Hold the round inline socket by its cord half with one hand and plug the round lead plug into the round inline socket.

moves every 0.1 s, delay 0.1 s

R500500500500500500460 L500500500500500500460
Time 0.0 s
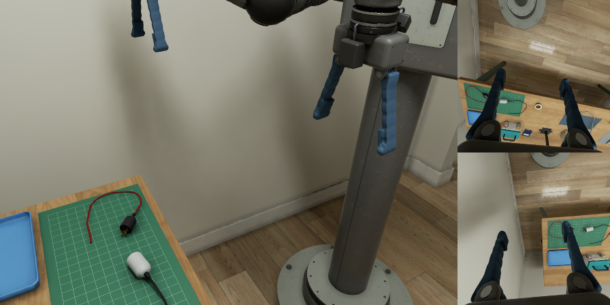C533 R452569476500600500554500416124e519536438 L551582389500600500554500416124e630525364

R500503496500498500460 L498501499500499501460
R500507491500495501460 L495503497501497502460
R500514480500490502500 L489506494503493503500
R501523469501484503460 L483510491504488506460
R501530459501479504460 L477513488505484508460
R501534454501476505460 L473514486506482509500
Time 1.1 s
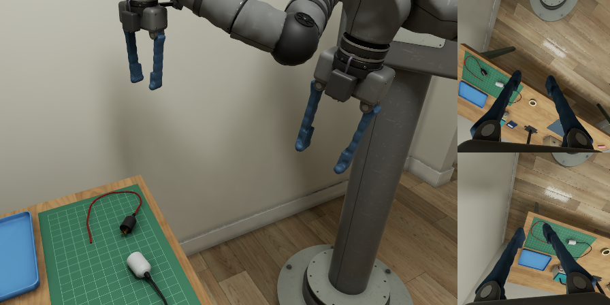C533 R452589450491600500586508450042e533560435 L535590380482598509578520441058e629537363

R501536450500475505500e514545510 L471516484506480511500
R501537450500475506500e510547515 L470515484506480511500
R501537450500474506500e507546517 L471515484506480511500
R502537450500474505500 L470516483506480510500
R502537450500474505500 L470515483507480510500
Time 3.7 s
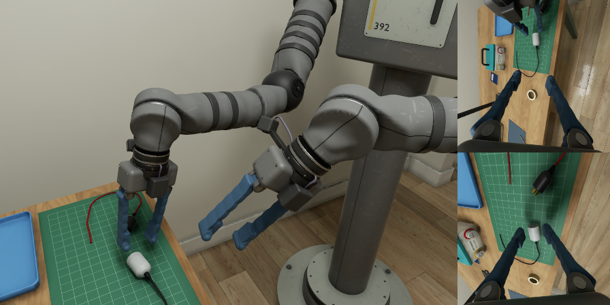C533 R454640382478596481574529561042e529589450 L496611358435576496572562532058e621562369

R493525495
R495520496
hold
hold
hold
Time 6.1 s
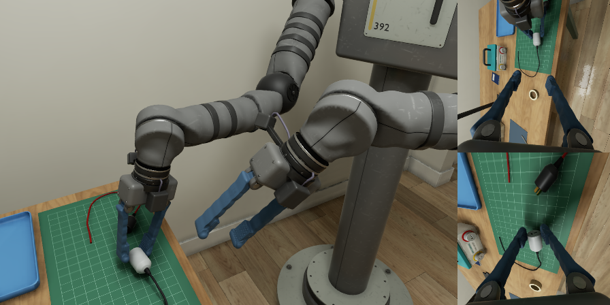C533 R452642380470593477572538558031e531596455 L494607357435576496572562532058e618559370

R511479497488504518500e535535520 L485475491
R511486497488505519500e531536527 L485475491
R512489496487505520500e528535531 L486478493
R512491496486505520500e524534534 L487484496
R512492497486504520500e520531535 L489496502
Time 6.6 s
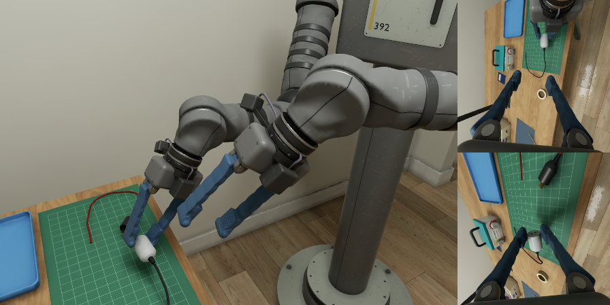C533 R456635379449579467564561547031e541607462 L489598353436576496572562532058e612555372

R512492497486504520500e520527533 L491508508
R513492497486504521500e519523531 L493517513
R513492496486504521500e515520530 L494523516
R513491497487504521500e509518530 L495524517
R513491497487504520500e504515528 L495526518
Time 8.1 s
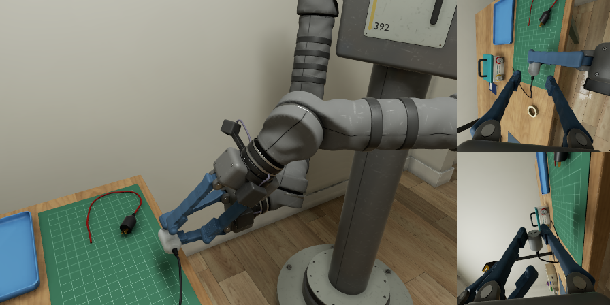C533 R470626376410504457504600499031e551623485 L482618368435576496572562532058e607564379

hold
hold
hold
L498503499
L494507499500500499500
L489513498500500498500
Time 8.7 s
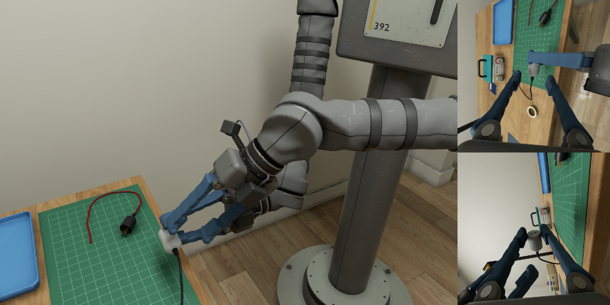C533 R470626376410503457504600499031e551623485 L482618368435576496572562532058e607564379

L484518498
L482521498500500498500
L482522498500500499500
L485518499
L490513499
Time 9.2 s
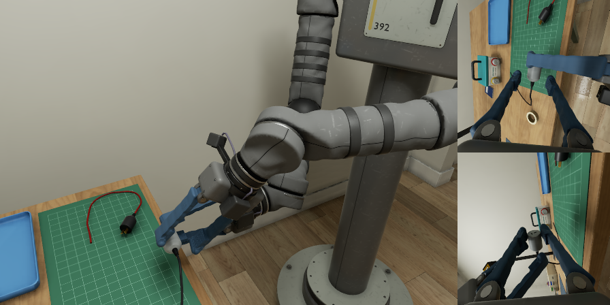C533 R470626376410503457504600499031e551622485 L476625367437578497573560532058e598566387

hold
L497504500
hold
L499501500500500500460
L500500499500500500460
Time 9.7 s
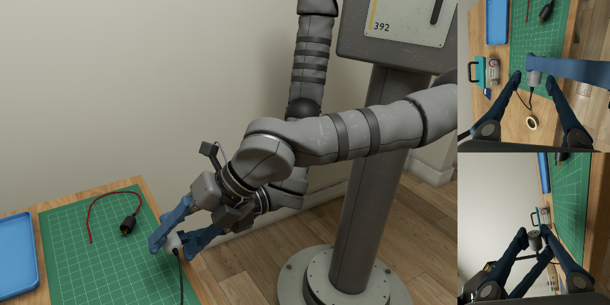C533 R470626376410503457504600499031e551623485 L473628367437578497573560532058e594566392

L501500499500500500460
hold
L500500500500500500460
L500500500500500500490
L500500500500500500490
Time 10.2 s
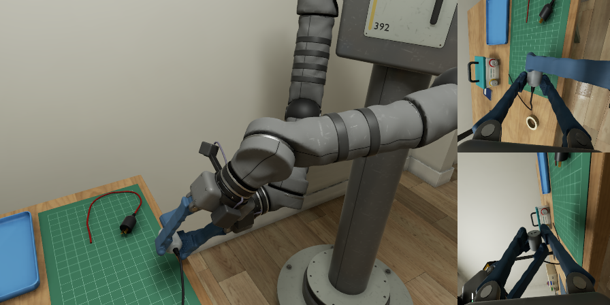C533 R470626376410503457504600499031e551623485 L473628367437578497573560532029e594566392

L500500500500500500490
hold
hold
hold
hold
hold
R500500500500500500523
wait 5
R499500503
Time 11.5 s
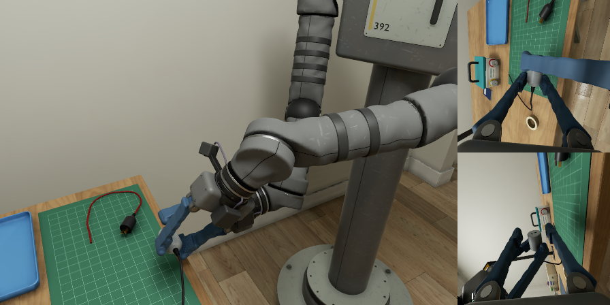C533 R470626376410503457504600499054e551623485 L473628367437578497573560532029e594566392

R496500509
R492501517500501498500
R486503526500501494500
R483505530500502489500
R480506531500503483500
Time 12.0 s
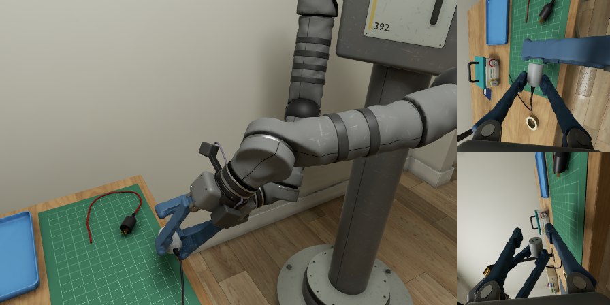C533 R466627383410508458510600499054e552624490 L473628367437578497573560532029e594566392

R481507528500504479500
R481507526500505476500
R483507524500505475500
R484507521500505474500
R485506518500505474500
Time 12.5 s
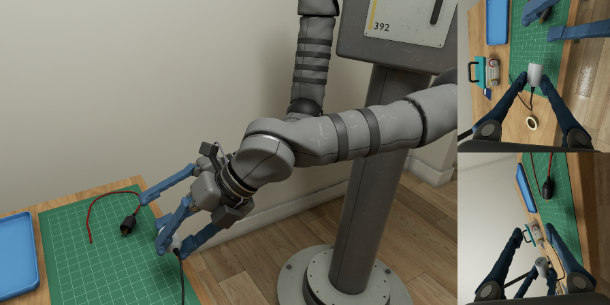C533 R458630394414537464540591498054e553624489 L473628367437578497573560532029e594566392

R486505516500505474500e483492483
R487505515500504474500
R488504514500504474500
R488504514500504474500
R489504514500505474500
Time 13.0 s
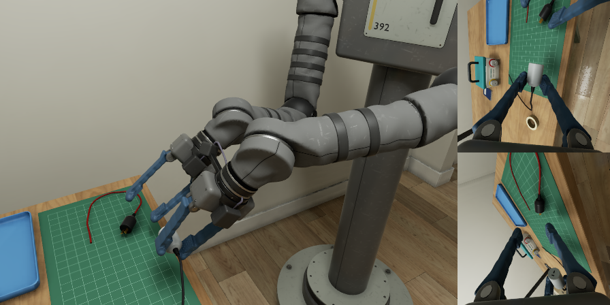C533 R453632400431565468570572494054e545621482 L473628367437578497573560532029e594566392

R488504514500505474500
R489504513500505474500
R489504512500505474500
R490505511501504474500e459478488
R491507509500504474500e458477490
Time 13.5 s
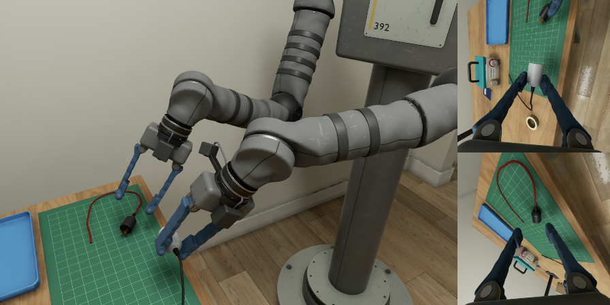C533 R448634406456585472590543488054e532613475 L473628367437578497573560532029e594566392

R492508507500504474500e459475492
R493510506500505474500e461474492
R493510505500505475500
R494508505500504478500
R495506503500503483500
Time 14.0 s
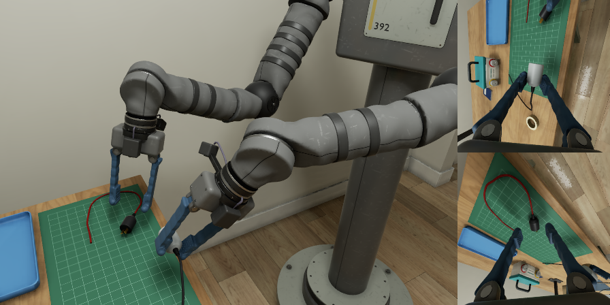C533 R445638408486596475598509483054e517603472 L473628367437578497573560532029e594566392

R497503502500502489500
hold
hold
hold
hold
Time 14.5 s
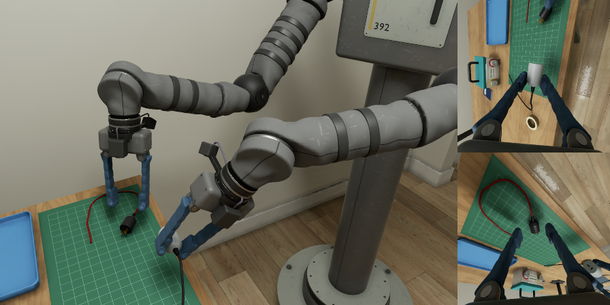C533 R444638409495597475598500481054e513599471 L473628367437578497573560532029e594566392

R500506498
R500513496
R500522494500499500500
R499527493
R499526493
R499520494
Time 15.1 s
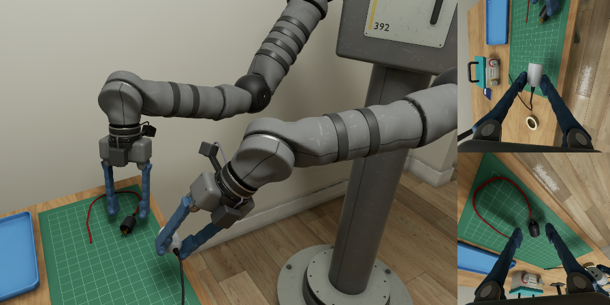C533 R444644407496597475598500482054e514599469 L473628367437578497573560532029e594566392

R500512496
hold
hold
R500501500500500500460
R500500500500500500460
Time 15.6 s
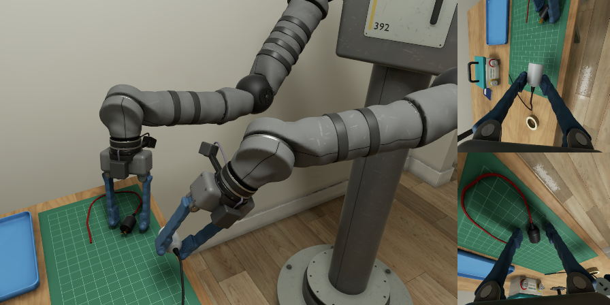C533 R444649406495597475598500482054e515599468 L473628367437578497573560532029e594566392

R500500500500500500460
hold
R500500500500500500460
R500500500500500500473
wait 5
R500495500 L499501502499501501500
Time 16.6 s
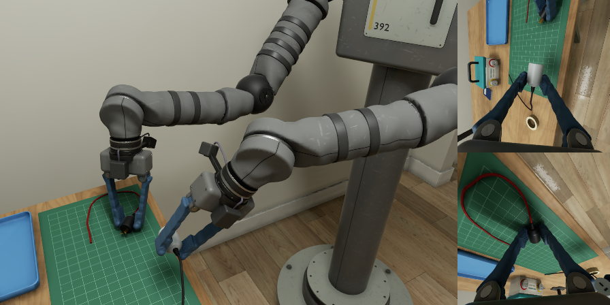C533 R444649406495597475598500482026e515599468 L473628367437578497573560532029e594566392

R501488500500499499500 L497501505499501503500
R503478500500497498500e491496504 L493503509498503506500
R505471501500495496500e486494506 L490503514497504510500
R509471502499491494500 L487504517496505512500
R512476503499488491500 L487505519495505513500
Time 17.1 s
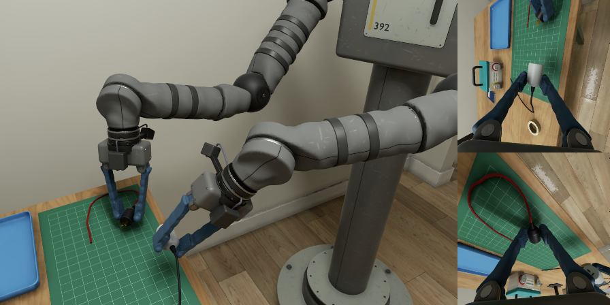C533 R445643406498597475599498485027e513598469 L471629370432573497570566528029e595568391

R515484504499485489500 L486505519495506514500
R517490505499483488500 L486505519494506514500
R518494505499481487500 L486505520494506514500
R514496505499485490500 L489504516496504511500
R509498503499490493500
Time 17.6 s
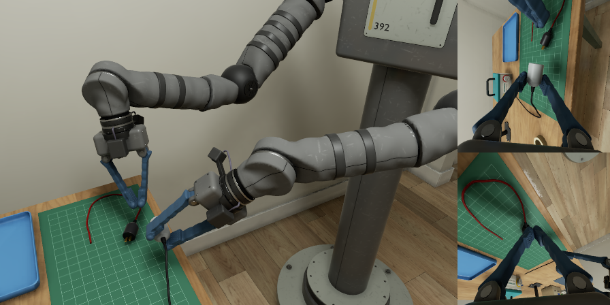C533 R452637408520595476598482509000e504593472 L465631378419558498557581516029e599577393

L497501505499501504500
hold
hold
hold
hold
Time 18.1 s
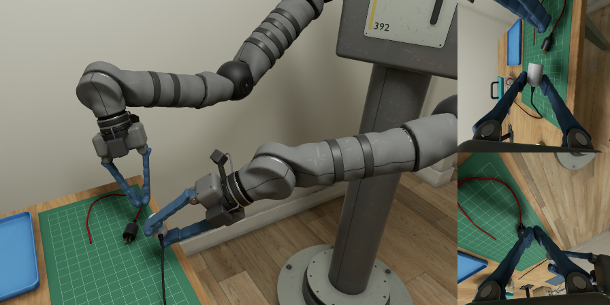C533 R453637408523594476597479513000e503592472 L464631380417555498554583515029e599579393

R500500500
R500500500500500500540
R499500499500501502540
R497501497500503504540
R493502494500507507540
R490503491500510510540
R488504489500512512540
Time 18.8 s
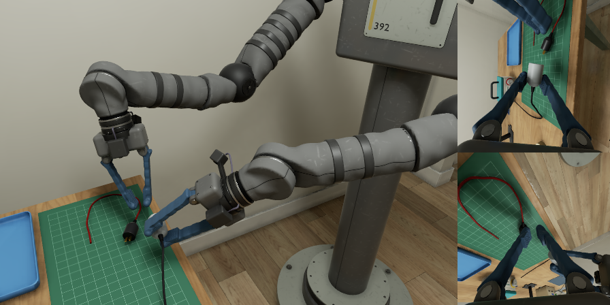C533 R451637407518595475598484509026e505593472 L464632380417555498554583515029e599579393

R487505489500512513516
R489505491501511511500
R492504493501508508500
R495502496500505505500
R498501498500502503500
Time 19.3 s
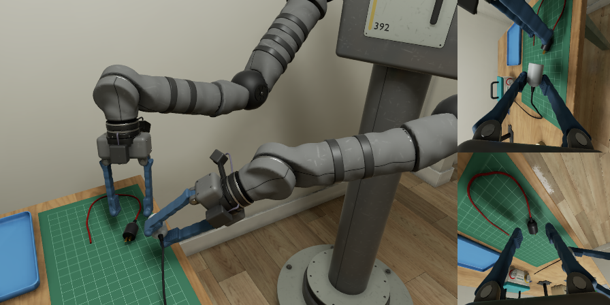C533 R447639403500597474600499494055e512596467 L464632380417555498554583515029e599579393

hold
hold
hold
R500506499
R499512497
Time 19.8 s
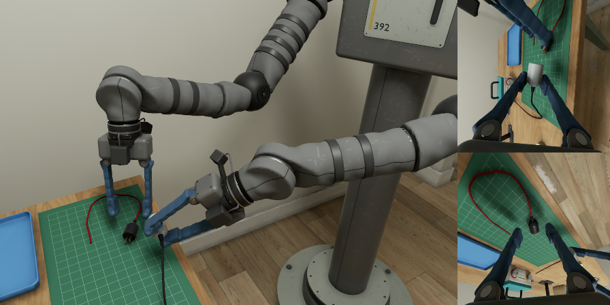C533 R447639403498597474600500493055e513597467 L464631380417555498554583515029e599579393

R499521495
R498527494
R499526494
R499520495
hold
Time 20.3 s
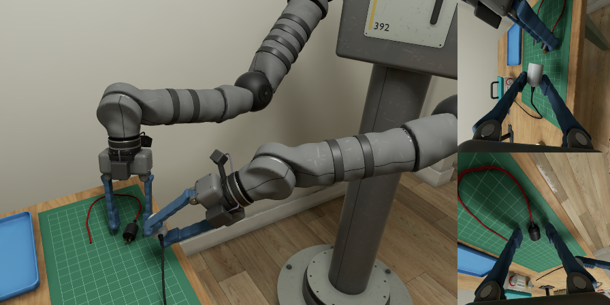C533 R446648401499597474600500493055e515596465 L464632380417555498554583515029e599579393

R500505498
hold
R500501500500500500460
R500500500500500500460
R500500500500500500460
hold
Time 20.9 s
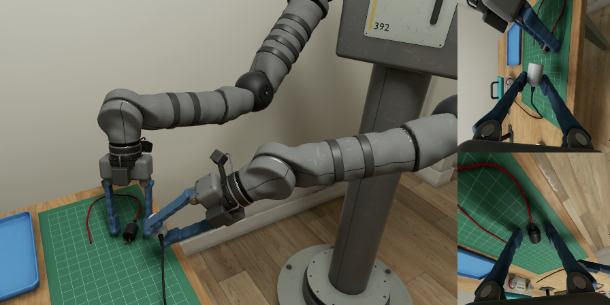C533 R446649400498597474600500493053e515596465 L464632380417555498554583515029e599579393

R500500500500500500460
R500500500500500500473
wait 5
R501495500500499500500e497500503
R502488501500499499500e495499504 L499500501499501501500
R504477502500497497500 L498501502499502502500
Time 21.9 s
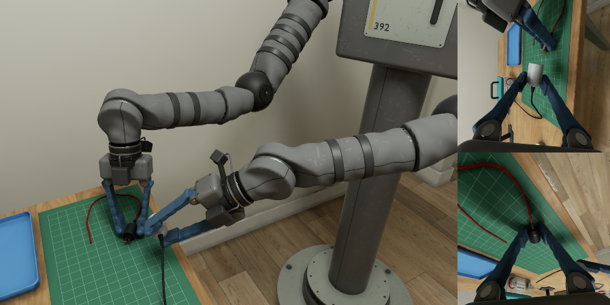C533 R446649400498597474600500494026e514596466 L464632380417555498554583515029e599579393

R506470503499495495500 L497502503498503503500
R510470505499492491500 L497502503498503504500
R515476508499489488500 L497502504497504504500
R519485510499486485500 L497502503497504504500
R521490511498484483500e480486506 L496502503497504504500
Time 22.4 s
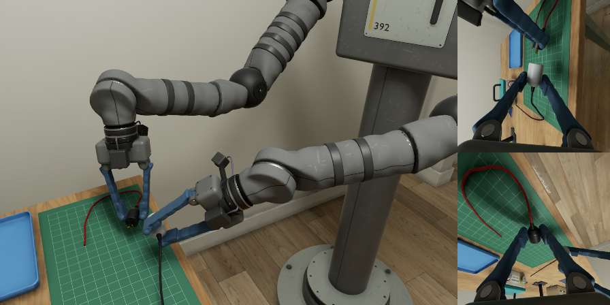C533 R450639402510596474600491503026e509593468 L463632381414552500551585510029e599580395

R522492508498484483500 L496502503497504504500
R522492503498486484500 L497501503498503504500
R518492498499489488500 L498501502498503503500
R513493495500492491500 L498501502499502503500
R508495494
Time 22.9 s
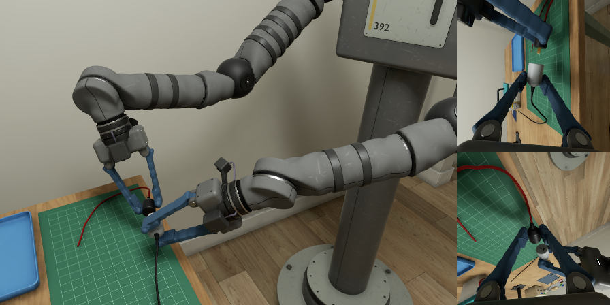C533 R458636404533591476594472521026e503588468 L462633382412548502548588505029e599582396

R504497494
L500500500
hold
hold
R500500499
